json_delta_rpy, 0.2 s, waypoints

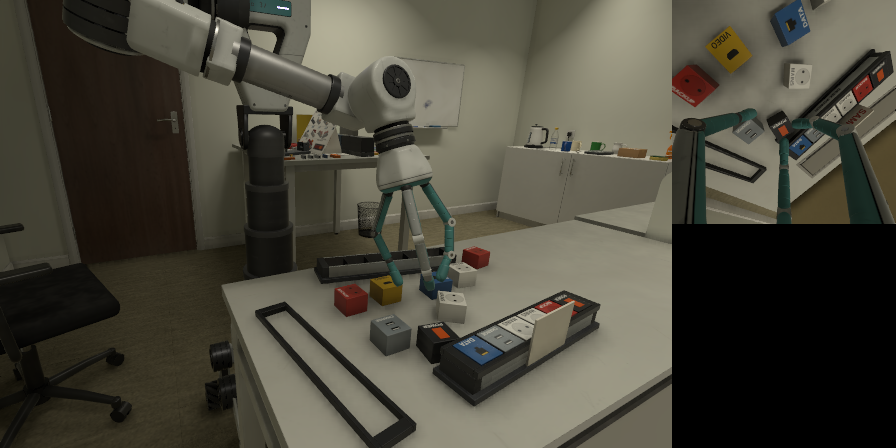R 590 84 101, 31 15 -94, 86 38 35, 50, tips 0 -54 199, 17 10 199, -17 10 200. Camera 964 -265 337, -85 43 -29, 44 90 2

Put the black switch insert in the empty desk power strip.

{"arm": {"position": {"x": 4.4, "y": 0.0, "z": -0.9}, "rotation": {"roll": -8.9, "pitch": -4.2, "yaw": 26.2}, "thumb": {"thumb_x": 0.0, "thumb_y": -0.2, "thumb_z": 0.0}, "index": {"index_x": 0.1, "index_y": 0.0, "index_z": 0.0}, "middle": {"middle_x": 0.2, "middle_y": 0.0, "middle_z": 0.0}}}
